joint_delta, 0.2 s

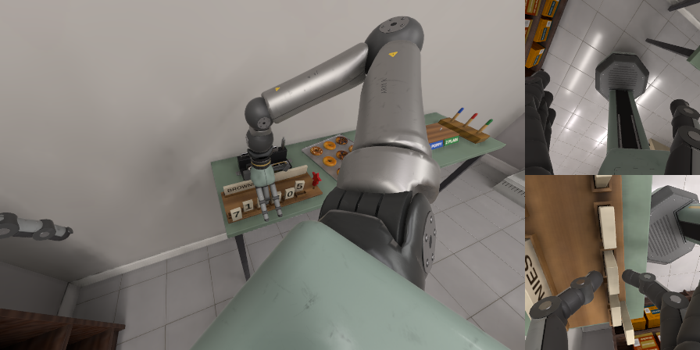R joints -34 120 22 131 -63 15 -5, 362 -344 67, -11 6 -99, -88 46 12, 21, tips 0 -20 145, 23 100 131, 0 18 146, -23 100 131. L joints 155 29 -114 117 -74 54 -96, 392 123 350, 0 0 -100, 0 -100 0, 126, tips 0 76 145, 23 -74 147, 0 -74 147, -23 -74 147. Torso joints 691. Base. Head -48 46. Camera 108 -61 578, 46 -51 -72, -74 -67 0

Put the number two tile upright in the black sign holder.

R495500499501504494501489t500504499i500502498m500495499r500502498 B500500500 E501500
